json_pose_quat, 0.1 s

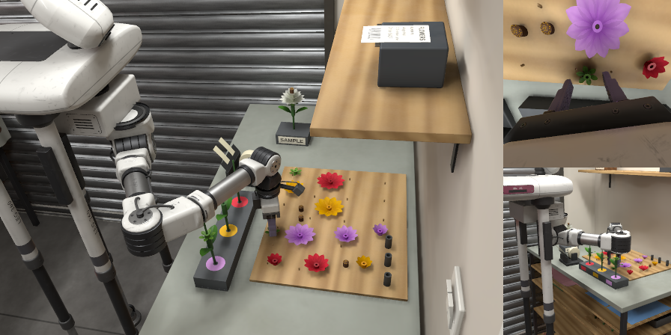R 620 -17 44, 0 0 -100, 32 -95 0, 56. Base. Camera 910 -976 997, -26 76 -60, 96 25 -10
{"arm": {"position": [0.620, -0.017, 0.044], "rotation": [0.001, 0.987, 0.161, -0.003], "gripper": 0.056}, "base": [0.000, 0.000, 0.000]}

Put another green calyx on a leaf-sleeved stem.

{"arm": {"position": [0.620, -0.017, 0.041], "rotation": [0.000, 0.987, 0.162, 0.000]}}
